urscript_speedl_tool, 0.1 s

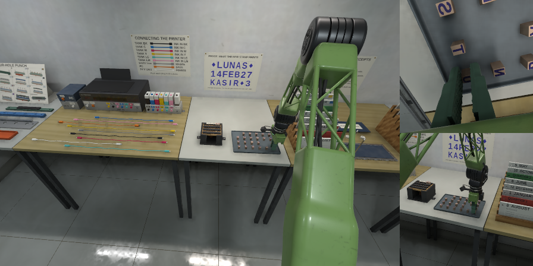R 425 784 789, 0 100 0, 6 0 100, 13. Base. Camera 794, 0 64 77, 100 0 0

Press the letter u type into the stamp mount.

speedl(in_tool([0.000, 0.000, 0.000, 0.00, 0.00, 0.00]), a=5)
rq_move(255)
set_base([0.000, 0.000, 0.00])
